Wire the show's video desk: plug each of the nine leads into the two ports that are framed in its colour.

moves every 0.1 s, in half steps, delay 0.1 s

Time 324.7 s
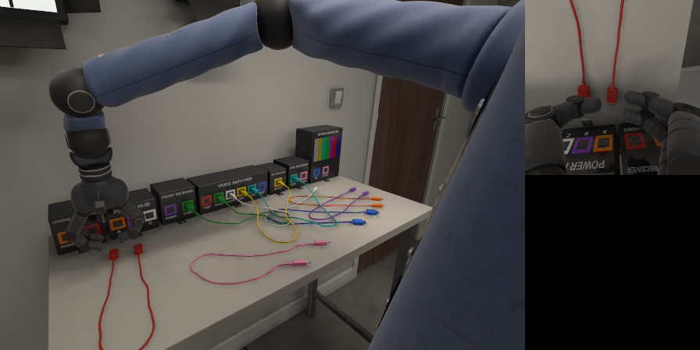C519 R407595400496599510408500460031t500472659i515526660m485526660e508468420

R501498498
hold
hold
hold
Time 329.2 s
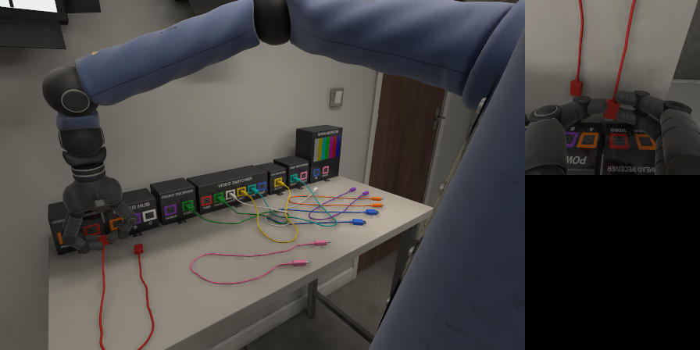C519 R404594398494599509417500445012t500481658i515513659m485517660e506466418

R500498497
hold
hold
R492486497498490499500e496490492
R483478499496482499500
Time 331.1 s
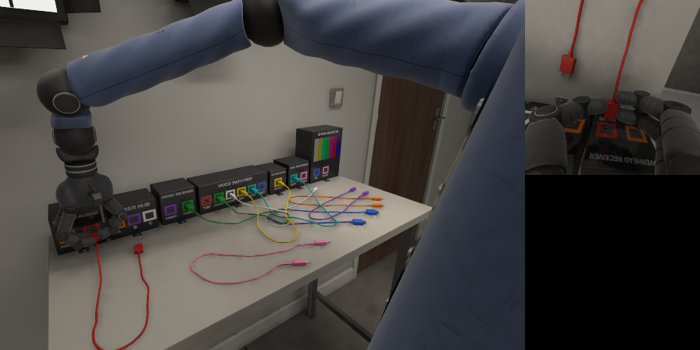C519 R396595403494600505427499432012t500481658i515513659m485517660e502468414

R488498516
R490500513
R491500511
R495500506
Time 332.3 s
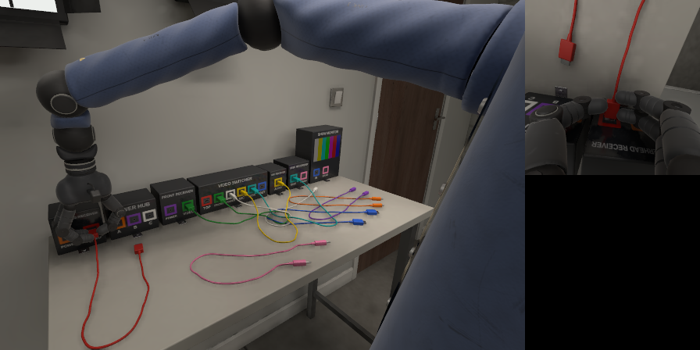C519 R392595408494600505426499433011t500482658i515513659m485517660e500469413

R490496513i500483490
R489496514m500477488
R490494513
R490494513
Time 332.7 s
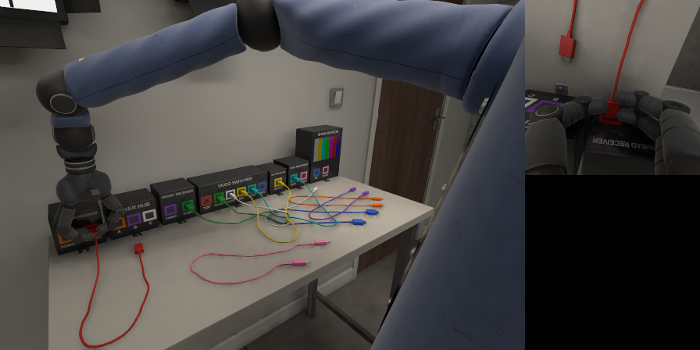C519 R392595409495600504426499433011t500482659i515512659m485517661e499470413

R490500513
R491504511e491506493
R494502508e494504495
R498500503e497502498
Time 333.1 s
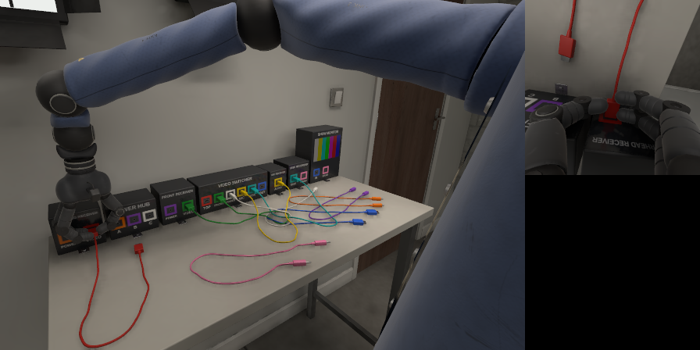C519 R391595409494600505426499433011t500482659i515512658m485517661e499470412

Re497502498
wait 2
Rt500522485i500485491m500479488
Rt500512493i500495497m500489494
Rt500499499i500506501m500501498
Rt500494500i500510501m500506499
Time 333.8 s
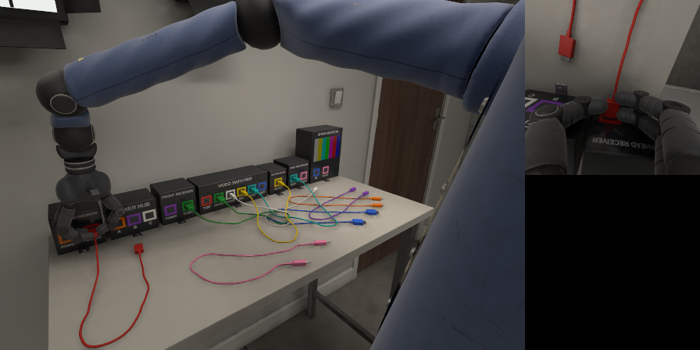C519 R391595409494600505426499433011t500482659i515513658m485517661e499469412

Rt500493500i500511502m500506499
R498498499t500494500i500509502m500505500
Rt500498500i500504501
Ri500500501m500504501
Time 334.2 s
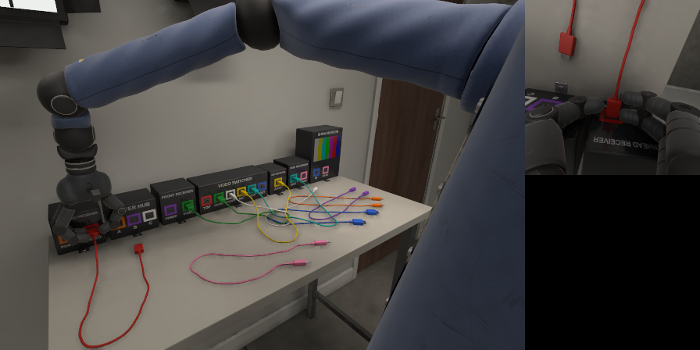C519 R391595410494600505426499433025t500475658i515524660m485522659e499469412

R502486494t500499500i500501500m500506501
R506468489
R523454474500502500500t500498500
R547450453500506500500m500499500
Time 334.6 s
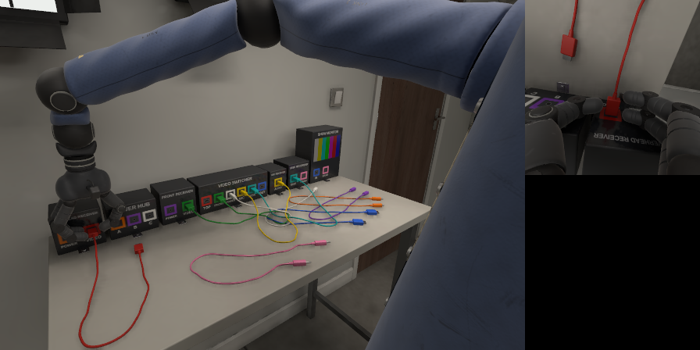C519 R392592409494600505426499433030t500474658i515525660m485527660e500467413

R576462458502518501500e550468534
R599488484504534501500e565486551
R602514509504540501500e565506556
R584536515500530500500e551520548
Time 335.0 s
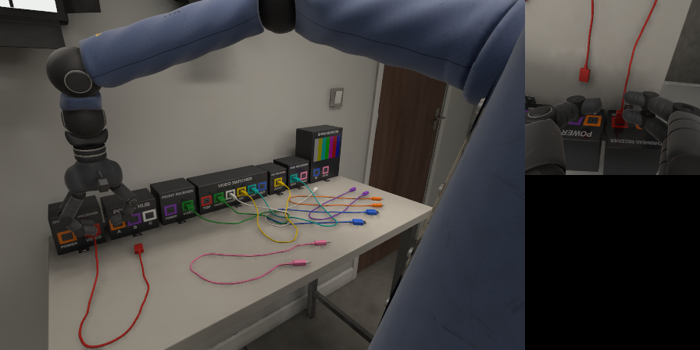C519 R406585402494599508418499443031t500473658i515526660m485527660e511460420

R559542513500518497500e532526533
R538536507500510497500e517524521
R519522502e509516512
R508508499e501512506
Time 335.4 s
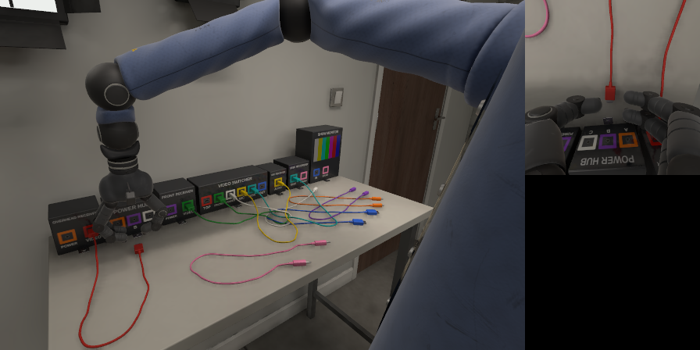C519 R420593406495599509410499457031t500473658i515526660m485526660e519464428

R502500497
hold
hold
R498512496502498501500
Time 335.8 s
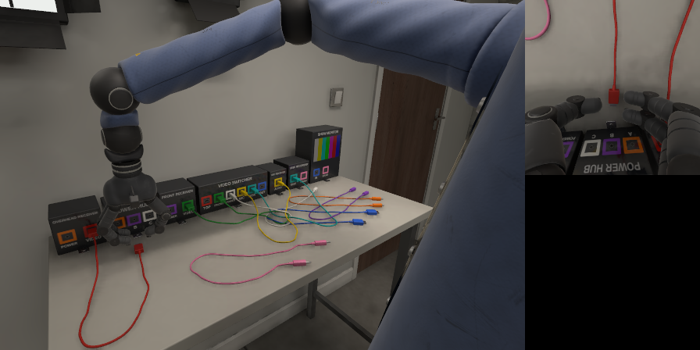C519 R421595406495599509410500457031t500473658i515526660m485526660e520465429

R498528496
R498538496501498498500
R497536498501498498500
R498530496
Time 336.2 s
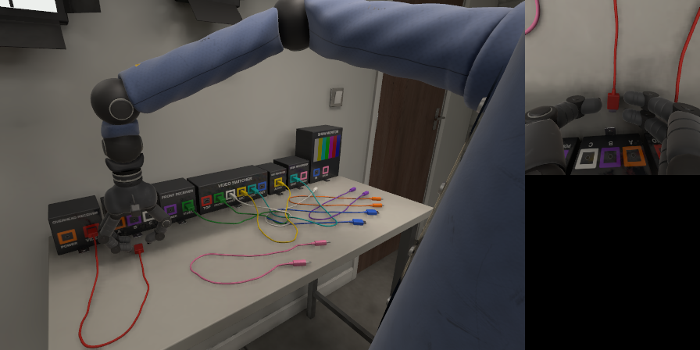C519 R421601406496599510410500456031t500473658i515526660m485526660e518468429

R500518497
hold
R500500497
Rt500504500i500496500m500496500
Rt500505500i500495500m500495500
